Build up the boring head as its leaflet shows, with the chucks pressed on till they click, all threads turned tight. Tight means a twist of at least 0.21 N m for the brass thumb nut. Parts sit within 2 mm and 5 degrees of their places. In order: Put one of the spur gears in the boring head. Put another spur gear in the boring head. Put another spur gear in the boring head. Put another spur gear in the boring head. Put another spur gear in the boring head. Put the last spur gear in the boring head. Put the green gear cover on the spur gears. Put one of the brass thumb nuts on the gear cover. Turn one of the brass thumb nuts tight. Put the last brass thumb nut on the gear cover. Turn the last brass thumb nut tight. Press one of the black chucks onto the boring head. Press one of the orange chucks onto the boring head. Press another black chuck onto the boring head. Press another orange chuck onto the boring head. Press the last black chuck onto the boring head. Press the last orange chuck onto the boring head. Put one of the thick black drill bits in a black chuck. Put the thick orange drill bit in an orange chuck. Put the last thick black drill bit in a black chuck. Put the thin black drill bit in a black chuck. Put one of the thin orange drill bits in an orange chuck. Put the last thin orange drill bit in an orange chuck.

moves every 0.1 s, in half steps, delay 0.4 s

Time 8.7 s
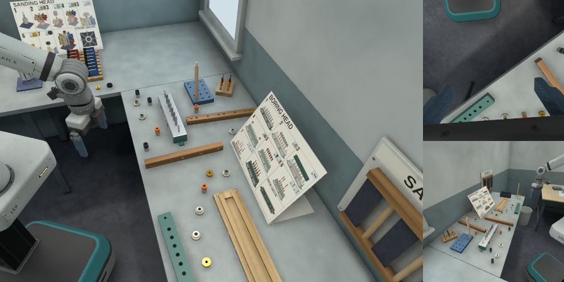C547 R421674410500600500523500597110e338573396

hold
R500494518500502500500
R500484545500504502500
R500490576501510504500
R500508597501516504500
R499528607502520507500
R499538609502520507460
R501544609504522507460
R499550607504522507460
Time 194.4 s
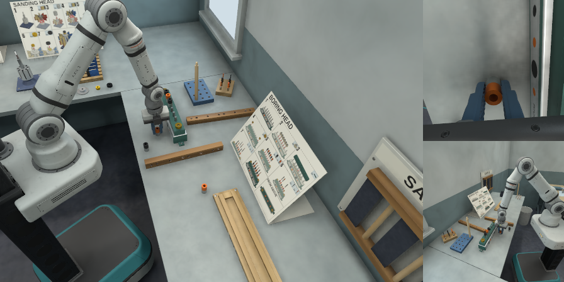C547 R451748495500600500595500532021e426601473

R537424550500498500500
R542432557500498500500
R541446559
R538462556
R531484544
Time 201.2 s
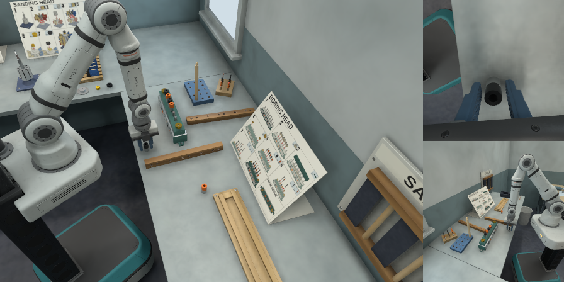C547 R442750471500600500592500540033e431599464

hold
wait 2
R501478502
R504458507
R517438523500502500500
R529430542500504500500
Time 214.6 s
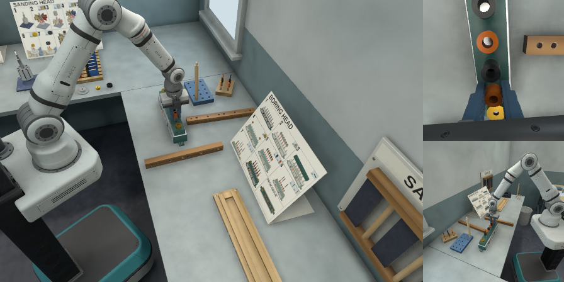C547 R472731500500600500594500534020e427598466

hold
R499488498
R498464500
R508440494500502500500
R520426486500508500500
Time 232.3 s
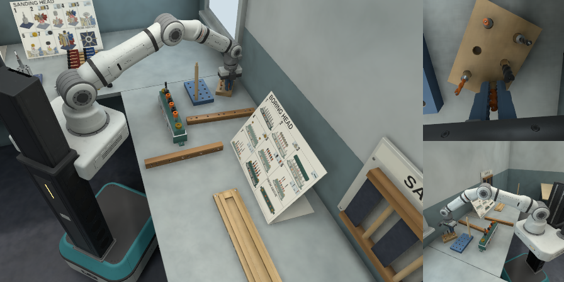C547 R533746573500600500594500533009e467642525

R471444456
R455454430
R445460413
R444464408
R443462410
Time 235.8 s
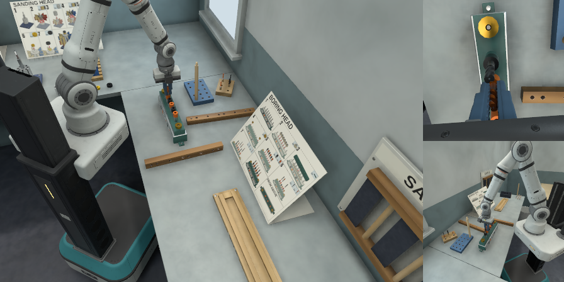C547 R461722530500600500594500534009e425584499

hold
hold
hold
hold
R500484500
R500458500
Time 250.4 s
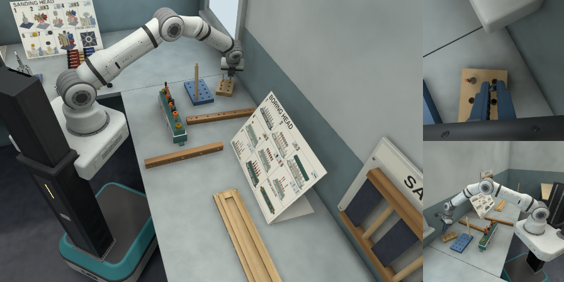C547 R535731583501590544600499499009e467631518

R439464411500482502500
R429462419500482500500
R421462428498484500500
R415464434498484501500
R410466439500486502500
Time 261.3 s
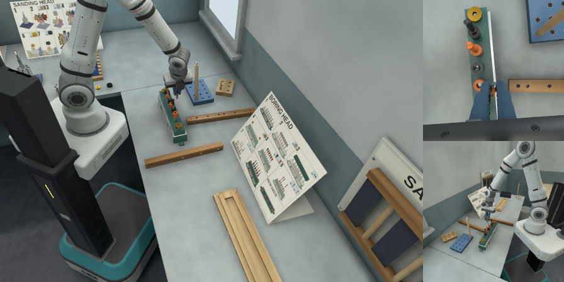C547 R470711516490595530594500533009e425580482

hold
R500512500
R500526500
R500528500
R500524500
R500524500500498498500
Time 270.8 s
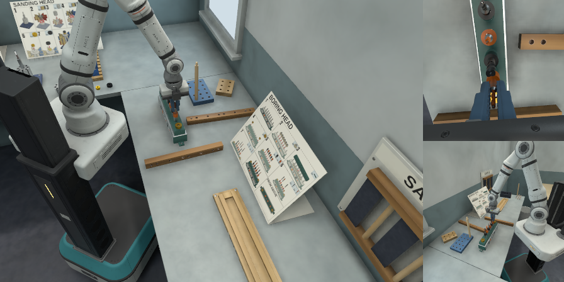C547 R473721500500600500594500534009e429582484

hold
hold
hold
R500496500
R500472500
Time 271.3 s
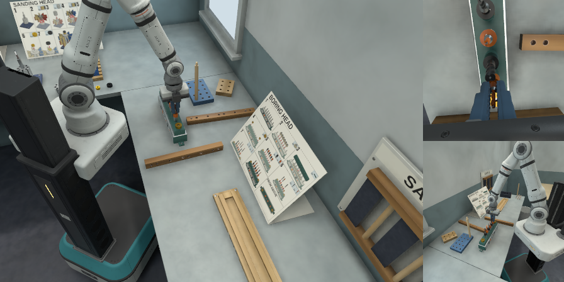C547 R473722500500600500594500534015e430582484

R500444502
R495424503
R487418509
R466422529
R443430548500500500521
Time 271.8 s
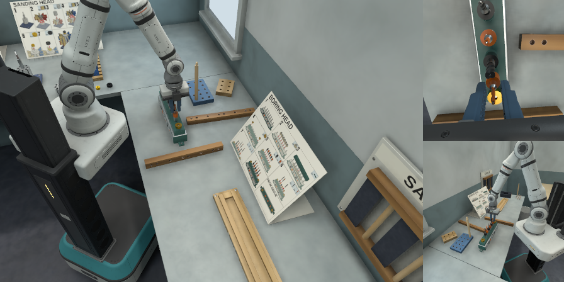C547 R473717500500600500594500534020e425580483

R426438559
R424444562
R423450564
R421458565
R423468564
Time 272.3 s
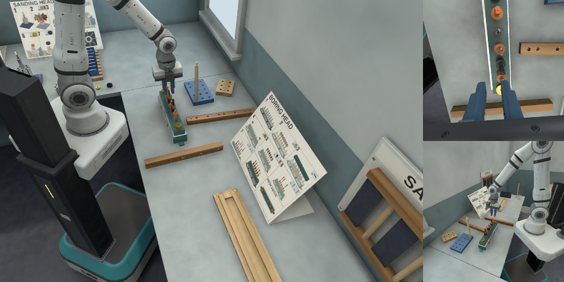C547 R460697510501600500594499534027e403574477

R428482559
R446500545
R464512530
R482512514
hold
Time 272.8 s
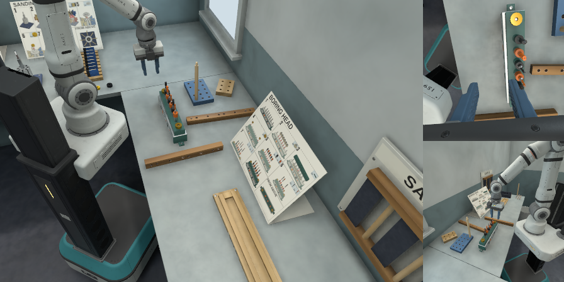C547 R443688525501600500594499534041e391572472

R500502500
hold
hold
hold
hold
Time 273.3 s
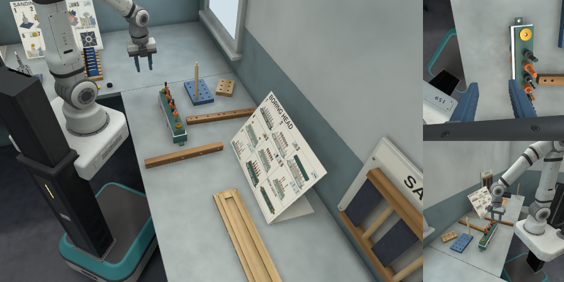C547 R438690529501600500594499534041e392572473

hold
hold
hold
hold
hold
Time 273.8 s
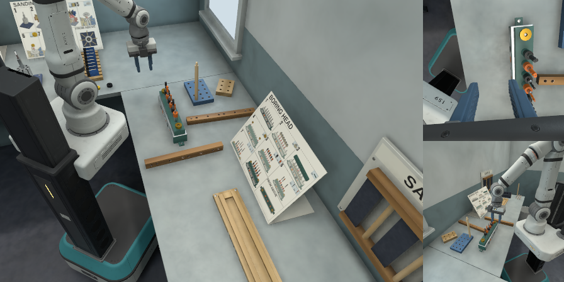C547 R439690529500600500594500534041e392572473

hold
hold
hold
hold
hold
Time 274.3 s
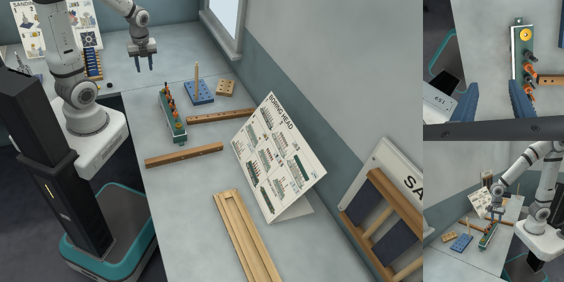C547 R439690529500600500594500534041e392572473

done
